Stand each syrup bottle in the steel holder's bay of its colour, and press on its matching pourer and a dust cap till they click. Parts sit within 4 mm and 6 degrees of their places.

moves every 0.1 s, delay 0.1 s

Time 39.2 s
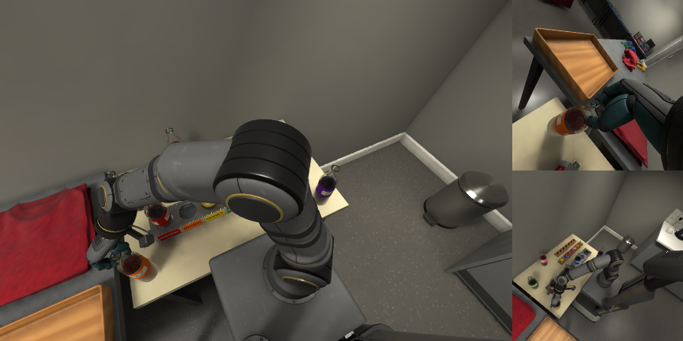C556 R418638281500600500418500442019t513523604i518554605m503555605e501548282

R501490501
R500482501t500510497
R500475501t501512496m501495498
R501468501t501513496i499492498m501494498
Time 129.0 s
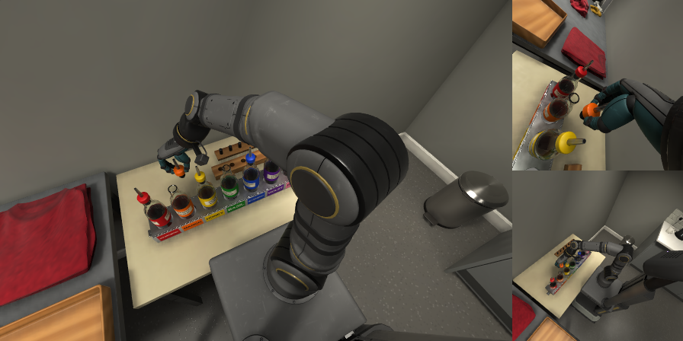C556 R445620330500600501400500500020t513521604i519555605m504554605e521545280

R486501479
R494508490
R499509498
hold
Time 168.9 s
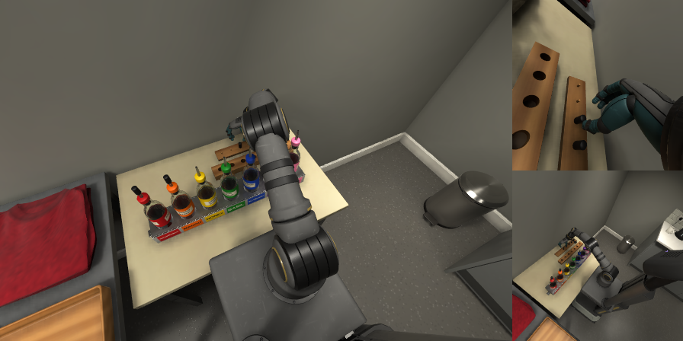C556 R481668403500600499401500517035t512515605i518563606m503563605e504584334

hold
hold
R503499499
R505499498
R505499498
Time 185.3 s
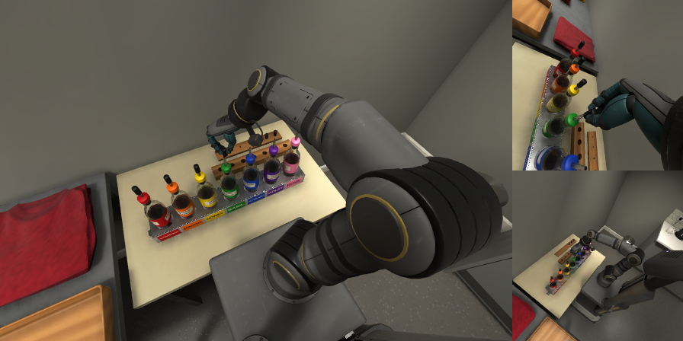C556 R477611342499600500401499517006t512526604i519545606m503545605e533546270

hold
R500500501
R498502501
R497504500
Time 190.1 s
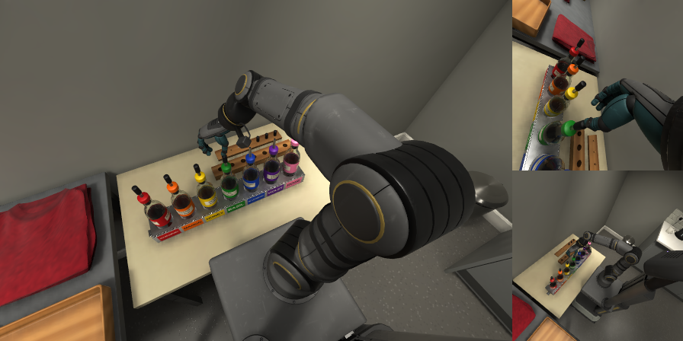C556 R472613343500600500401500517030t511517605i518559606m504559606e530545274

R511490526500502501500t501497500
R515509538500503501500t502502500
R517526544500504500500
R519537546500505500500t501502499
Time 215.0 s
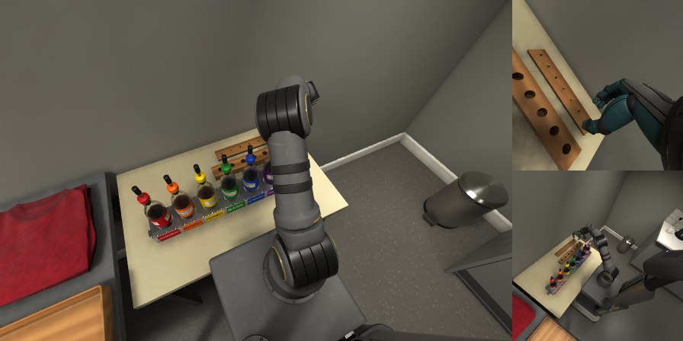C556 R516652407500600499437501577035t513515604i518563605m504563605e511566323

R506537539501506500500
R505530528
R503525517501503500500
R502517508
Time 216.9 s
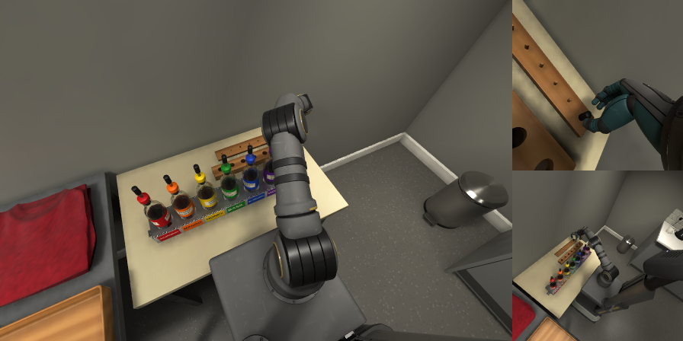C556 R520673421500600500442500582027t513519604i518558605m504559605e515588338

R500509500t500504500i500495500m500495500
Rt500504500i500495500m500495500
Rt500504500i500495500m500495500
Rt500504500i500495500m500495500
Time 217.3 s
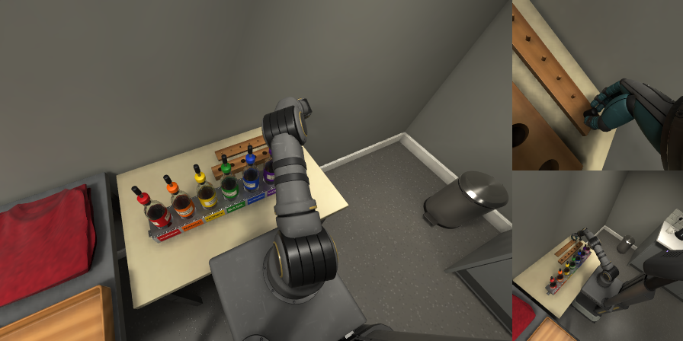C556 R520676421500600500442500582016t513524605i518552605m504552605e515589338

Rt500505500i500495500m500495500
Rt500505500i500495500m500495500
Rt500500499i500499500m500495500
Rt500499500m500497500
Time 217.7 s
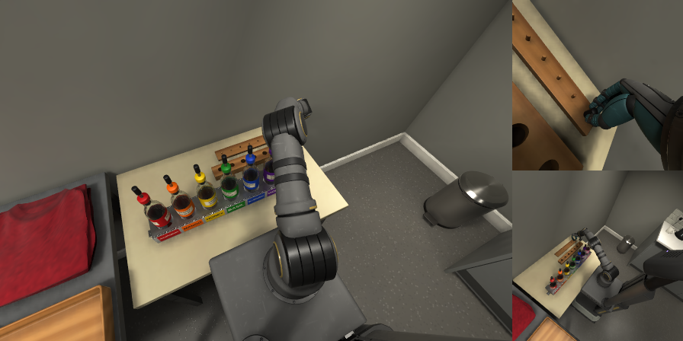C556 R520676422500600500442500582009t513527605i518549606m504547605e515589338

Rt500507498i499495498m500500499
Rt501512497i499493498m500500499
R500499500
R500494500t501509498m500498499
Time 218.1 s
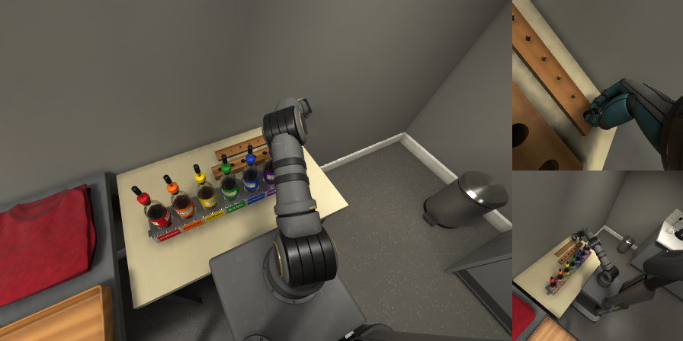C556 R520676422500600500442500582007t512527604i518548606m504546605e515589338

R501487500i500492497
R501476500
R500468499
R500459494500499500500t501510497
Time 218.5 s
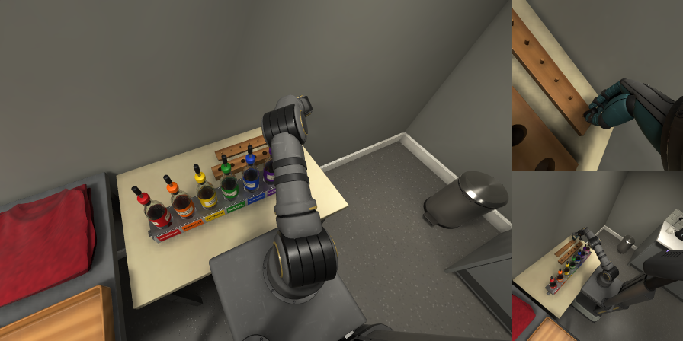C556 R520670422500600500442500582007t512528605i518547606m504546605e514585337

R502453488500498500500
R505449478500497500500t501509497i499494498
R506450469500496500500e495460473
R508454461499496500500t501510497i499493497m500497498
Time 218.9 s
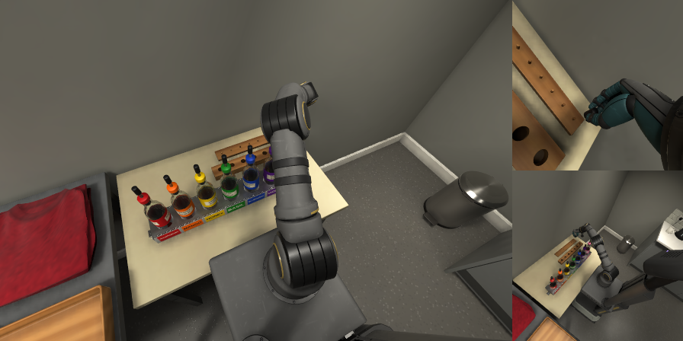C556 R521654416500600501440499580006t512528604i518548606m504547605e513572329

R508457457499496500500i499492497
R509458454499496500500t502511497
R508458453499495500500i499492497
R509459453499495500500
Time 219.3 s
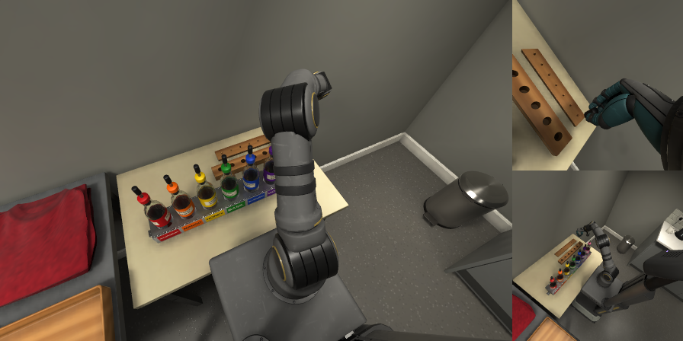C556 R524638401500600501437499577006t513529604i518547606m503546604e514558315

R509459454499495500500
R509459454499495500500
R508459455499496500500
R508461456499496500500
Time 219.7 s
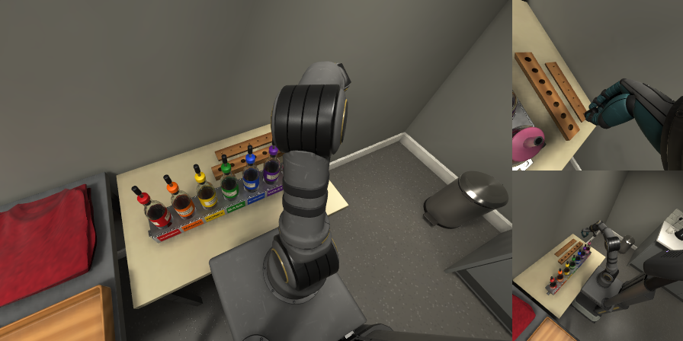C556 R527623385500600501432499573005t513529604i518548606m503546604e519548298

R508464460499497500500
R507470465
R506478472499498500500
R504491482t500511496m500497499
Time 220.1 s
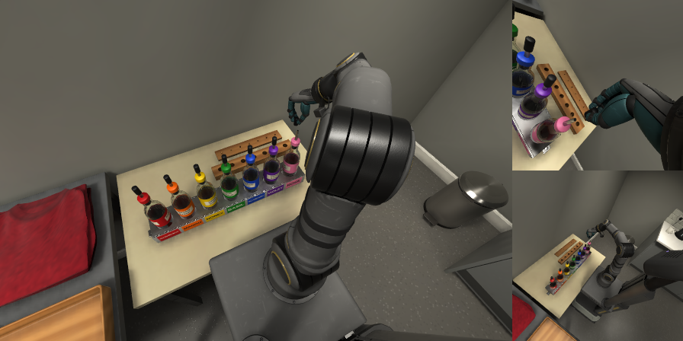C556 R529612372500600501430499571005t513529604i518548606m503546604e525545284

R502502492t500509497m500498499
R500507498t499507498i499493498m500498500
hold
hold
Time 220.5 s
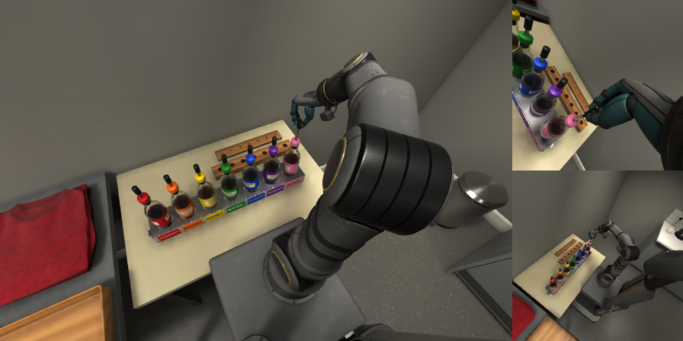C556 R530611367500600500429500570006t513529604i518548606m503546605e528545279

Rt501508498
hold
hold
hold
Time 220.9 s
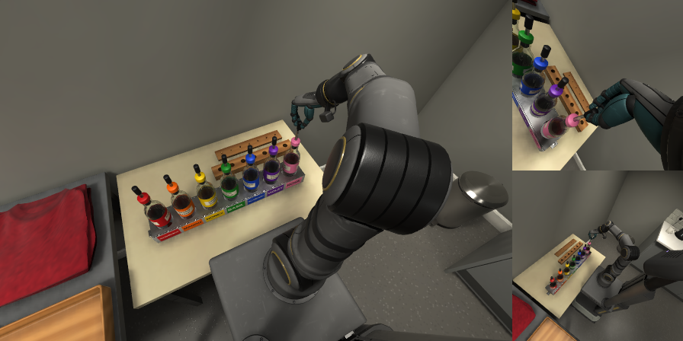C556 R530611367500600500429500570006t512528605i518547606m503546605e528545279

R500500502
hold
hold
hold
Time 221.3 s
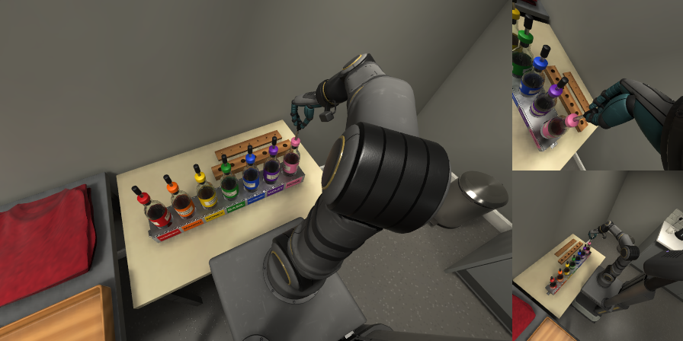C556 R530611367500600500429500570006t512528605i518547606m503546605e528545279

R500502501
R499504502
R499506502
R499507502
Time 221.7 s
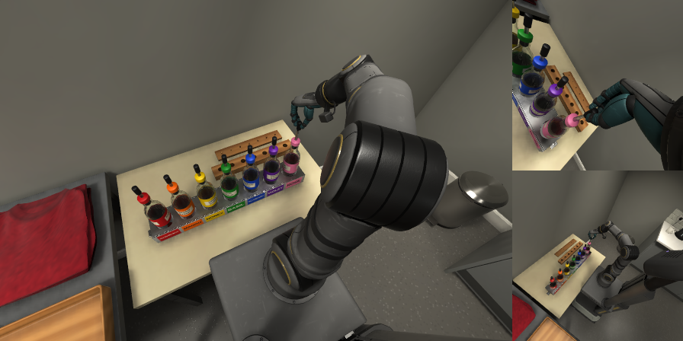C556 R530613368500600500429500570006t512528605i518547606m503546605e527545280

R500508501
R500508501
R500506500
hold
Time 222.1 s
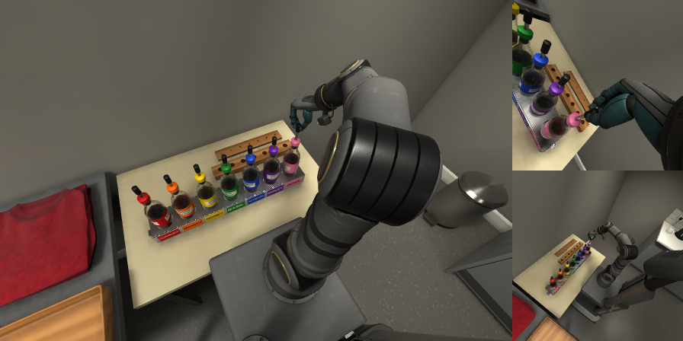C556 R530615368500600500429500570006t512528605i518547606m503546605e527545281

hold
hold
R500504501t500504499i500497499m500499499
R500509501t500499500i500499500m500499500
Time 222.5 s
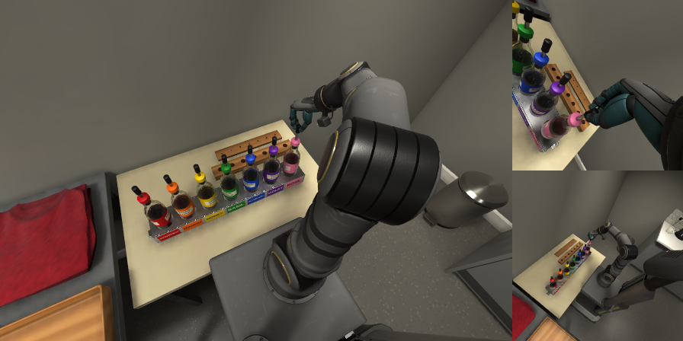C556 R530616368500600500429500570006t512528605i518547606m503546605e527545281

R500510501i500501500m500501500
Rt500499500i500502500m500502500
R500501501t500498500i500502500m500503500
R500497501t500497500i500503500m500503500
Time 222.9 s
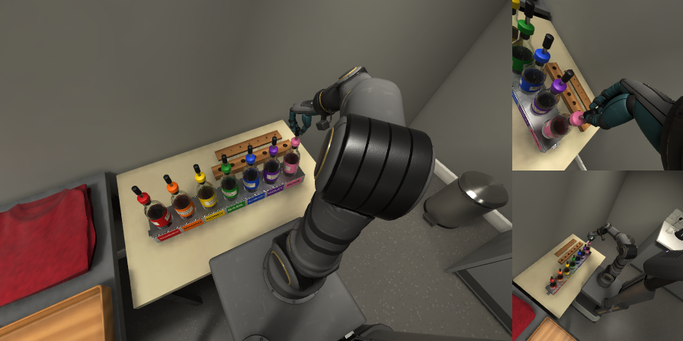C556 R530618368500600500429500570010t512526605i518549606m503548605e526545282

R500493501t500492500i500509500m500510500
R499490501t500495500
R497488503t500498500
R495488506
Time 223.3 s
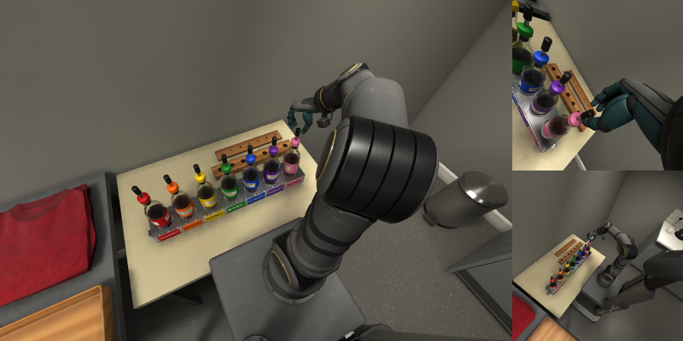C556 R530616368500600500429500570024t512520605i518557606m503557605e527545281

R493492509m501500500
R492498510
R494504508i500499500
R496507504i500499499
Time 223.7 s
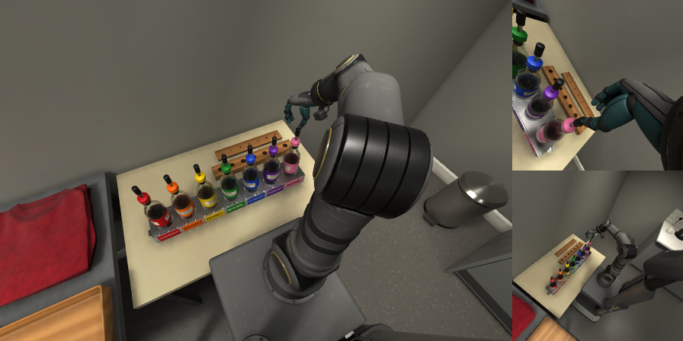C556 R527613370500600500429500570025t512521605i518558606m504558605e526545282

R499509502
R499511501
R500514501
R499516501
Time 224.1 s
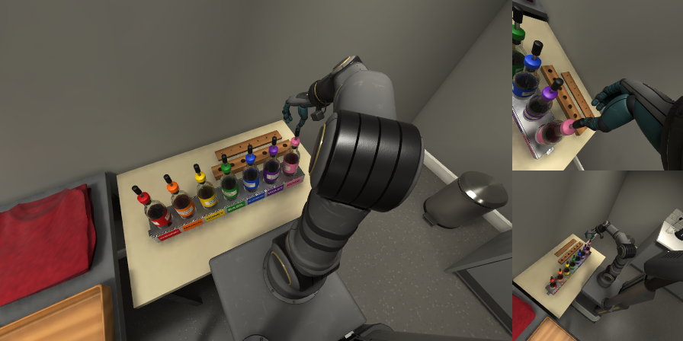C556 R527615372500600500429500571024t513521605i518557605m504557605e525545285

R499516501
hold
R499516501
hold
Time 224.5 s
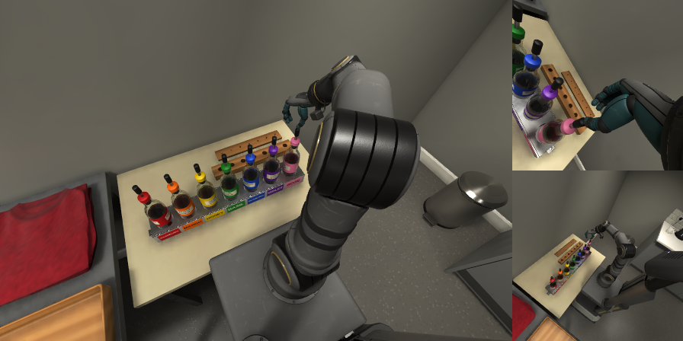C556 R527615372501600499429501571024t513521604i518557605m504557605e524545286

R499511501
R499507501
hold
R500506500
hold
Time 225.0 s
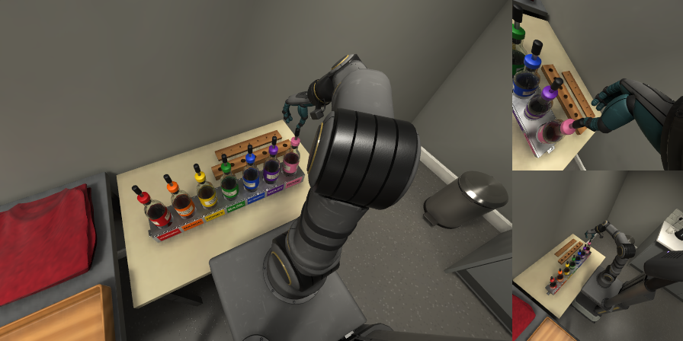C556 R527615372501600499429501571025t513520604i518557605m504557605e525545285

Rt499501500
R499507500501500501500
hold
R499507501
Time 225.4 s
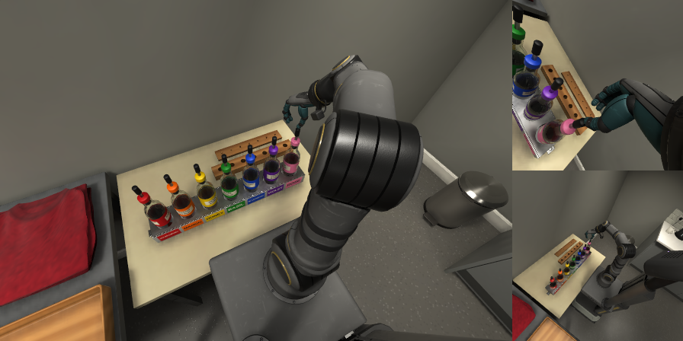C556 R527615371500600500429500571024t513521604i518557605m504557605e525545284

R499505501t499497501i500504500m500503500
R500497501t499490501i500509500m500509500
R500487500t499483500i500514500m500514500
R504475497t500481499i500512500m500512500
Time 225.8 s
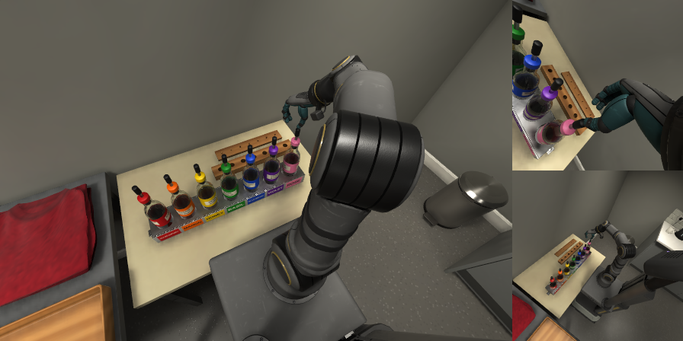C556 R527614371500600499429500571035t512516605i518563605m504563605e525545283

R509466492t501491499
R517467483t501499500
R524474476
R527485473
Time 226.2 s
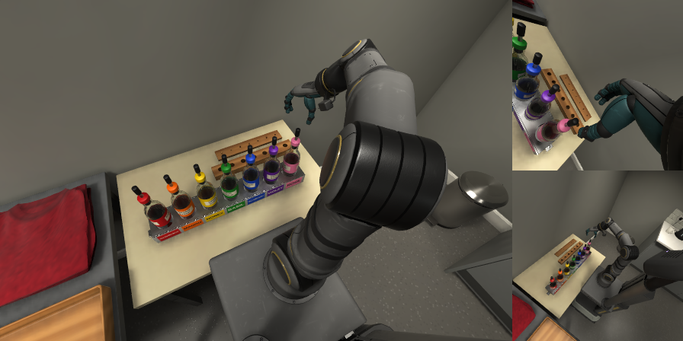C556 R530603367500600500429500570056t513504604i518573605m504573605e529545276

R526493475
R521498481e510502484
R516500485
R509500492
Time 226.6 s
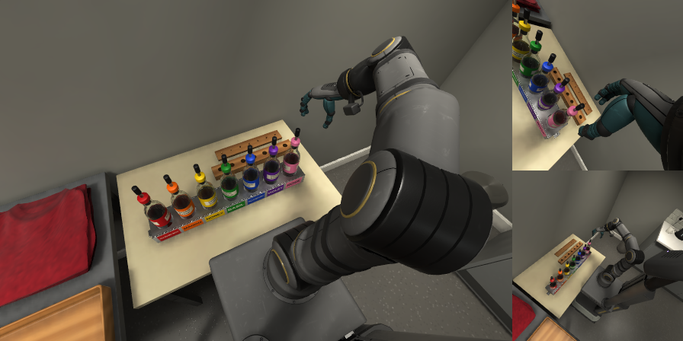C556 R538600359499600500429499571055t513505605i518573605m504573605e532546270

hold
hold
hold
hold
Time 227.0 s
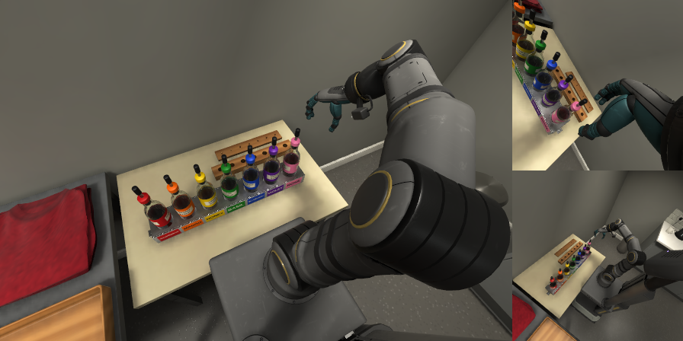C556 R541600357500600500429500571055t513505605i518573605m504573605e533546269

hold
hold
hold
hold
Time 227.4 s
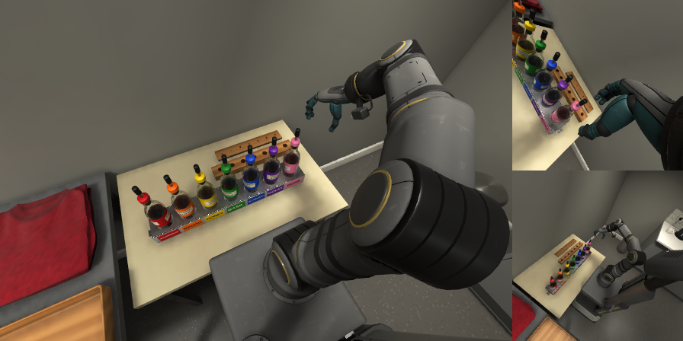C556 R541600357500600500429500570055t513505605i518573605m504573605e533546269

hold
hold
hold
hold
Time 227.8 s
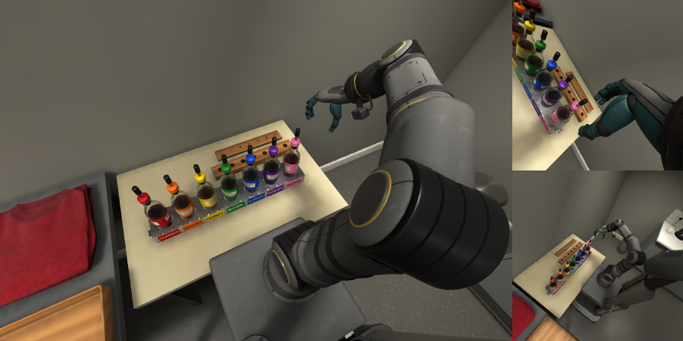C556 R541600357500600500429500570055t513505605i518573605m504573605e533546269

done
